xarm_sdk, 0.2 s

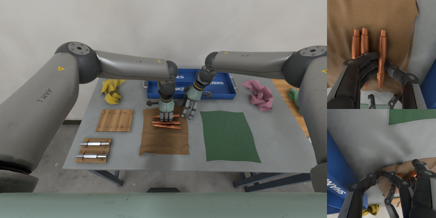R 606 -122 30, -9 34 -94, -100 -3 9, 0, tips 0 -10 145, 23 77 145, 0 5 146, -23 77 145. L 547 -15 21, -1 0 -100, 100 1 -1, 12, tips 0 15 144, 23 -16 146, 0 -15 146, -23 -16 146. Base. Head 0 54. Camera 130 -1 669, 58 0 -82, 0 -100 0
right.set_servo_cartesian([605.5, -122.3, 30.4, 174.5, 20.0, -90.1])
right.set_gripper_position(0)
right.move_thumb(0.0, -10.2, 144.9)
right.move_index(23.0, 76.9, 145.4)
right.move_middle(0.0, 5.1, 145.5)
right.move_ring(-23.0, 77.1, 144.9)
left.set_servo_cartesian([546.9, -15.0, 21.4, -179.5, 0.0, 90.5])
left.set_gripper_position(82)
left.move_thumb(0.0, 15.0, 143.6)
left.move_index(23.0, -15.7, 146.2)
left.move_middle(0.0, -14.8, 146.2)
left.move_ring(-23.0, -16.3, 145.8)
base.move(0.0, 0.0, 0.0)
head.move(0.0, 54.4)

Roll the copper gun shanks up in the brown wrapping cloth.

right.set_servo_cartesian([605.2, -122.1, 31.3, 174.5, 20.0, -90.1])
right.move_thumb(0.0, 4.3, 138.0)
right.move_index(23.0, 77.9, 145.4)
right.move_middle(0.0, -14.8, 135.3)
right.move_ring(-23.0, 77.5, 144.7)
left.set_servo_cartesian([546.6, -15.0, 22.4, -179.5, 0.0, 90.5])
left.set_gripper_position(75)
left.move_thumb(0.0, 14.1, 143.0)
left.move_index(23.0, -15.8, 145.8)
left.move_middle(0.0, -14.3, 145.3)
left.move_ring(-23.0, -16.6, 145.4)
base.move(0.1, 0.0, 0.0)
head.move(-0.2, 54.4)
